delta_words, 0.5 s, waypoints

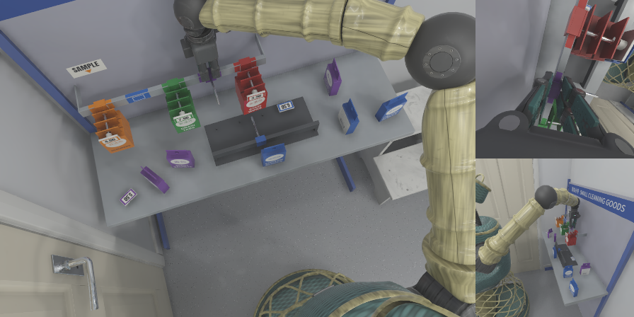R -124 855 562, 0 100 0, 29 0 -96, 19. Camera 1115, -5 94 34, 100 5 0

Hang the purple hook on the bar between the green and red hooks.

R down 6 near 1 tipaway 0 open 17
